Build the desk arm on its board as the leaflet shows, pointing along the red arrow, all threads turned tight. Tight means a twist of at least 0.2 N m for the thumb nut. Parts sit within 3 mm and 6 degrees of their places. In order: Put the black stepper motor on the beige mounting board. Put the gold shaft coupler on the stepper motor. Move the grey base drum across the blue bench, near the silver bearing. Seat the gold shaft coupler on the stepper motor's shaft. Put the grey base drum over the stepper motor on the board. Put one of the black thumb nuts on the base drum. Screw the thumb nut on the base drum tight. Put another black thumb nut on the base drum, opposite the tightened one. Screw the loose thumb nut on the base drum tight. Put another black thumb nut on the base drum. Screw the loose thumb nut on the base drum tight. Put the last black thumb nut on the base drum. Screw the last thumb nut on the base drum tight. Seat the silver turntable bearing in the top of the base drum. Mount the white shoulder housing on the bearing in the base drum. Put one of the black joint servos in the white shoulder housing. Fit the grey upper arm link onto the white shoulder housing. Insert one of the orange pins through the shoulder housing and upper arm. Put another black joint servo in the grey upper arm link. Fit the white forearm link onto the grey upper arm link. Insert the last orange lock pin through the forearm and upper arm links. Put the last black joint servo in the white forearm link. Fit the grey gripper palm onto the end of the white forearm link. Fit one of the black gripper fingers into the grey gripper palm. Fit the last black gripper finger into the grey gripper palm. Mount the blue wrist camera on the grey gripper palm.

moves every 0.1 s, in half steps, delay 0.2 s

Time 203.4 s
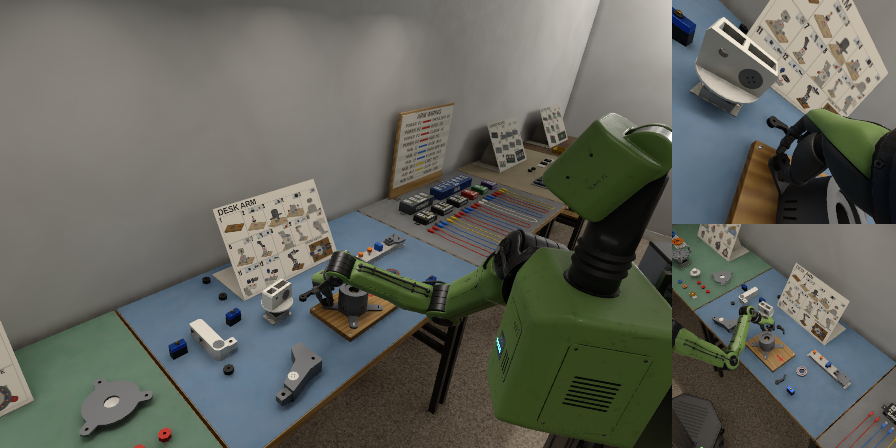C528 R499696498518598511449500586007t507532625i521564626m507544572r490541564e575662457

Rt504510497i498489497
Rt503502499i499497499
Rt502496500i499504500
Rt502495500
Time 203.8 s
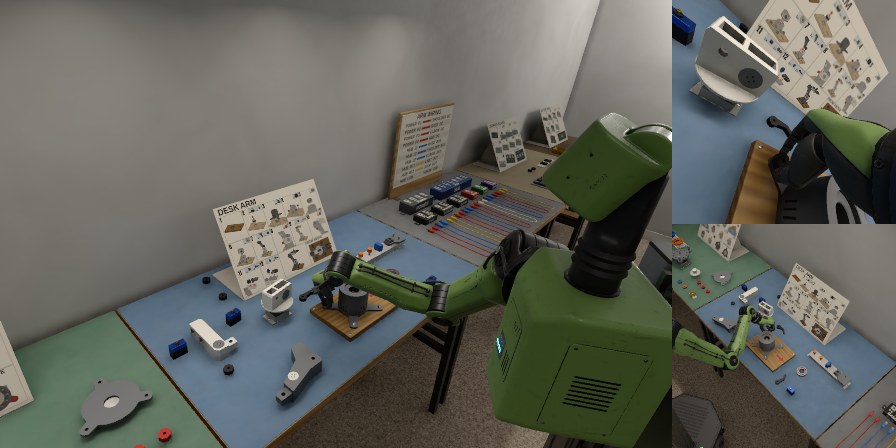C528 R499696498518598511449500586009t513530624i516565626m507544572r490541564e575662457

hold
hold
hold
hold
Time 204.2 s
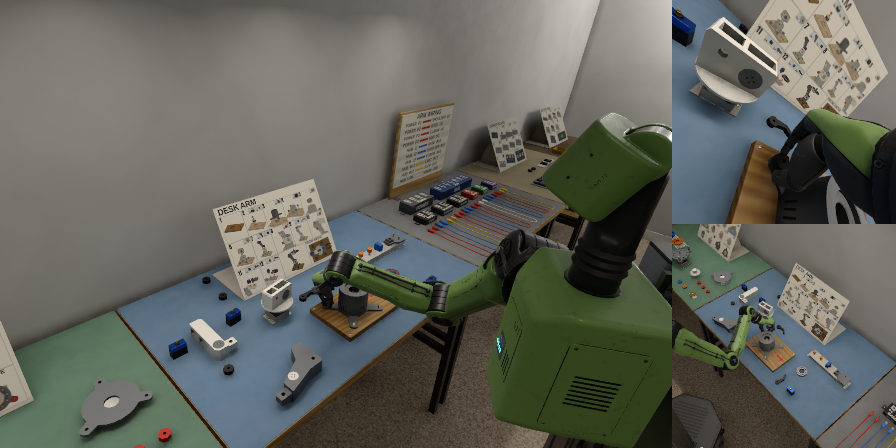C528 R499696498518598511449500586015t515526624i515568626m507544572r490541564e575662457

Rm500500501
Ri500500499m499500502r500499502
hold
Rt500505500i500493499m500499502
Ri500496500m500499501
Ri500496500
Rt500504500i500501500
Rt501503499i501496499m500500499
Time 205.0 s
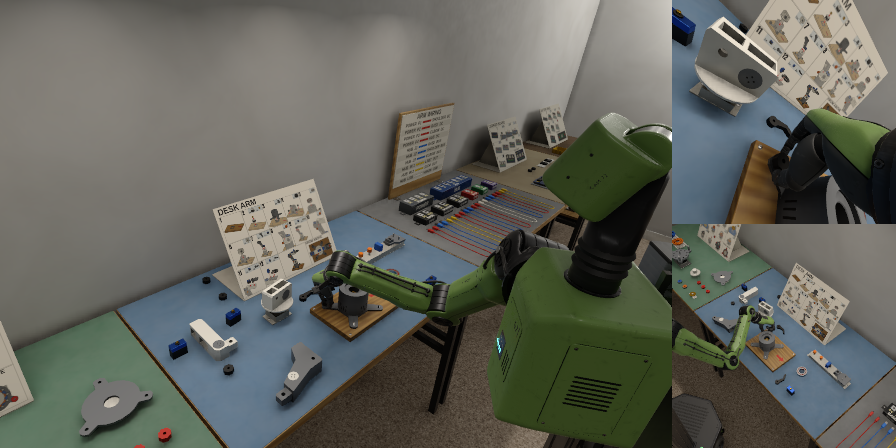C528 R499696499518598511449500586012t515528624i515566625m506544574r490540566e575662457

Rt501507498i501491498m500500497r500500498
Rt501510497i501487497r500500497
Rm500500497
Rt501510497m500500497r500500497
Rm500500497r500500497
Rm500500497
Rm500500497r500500497
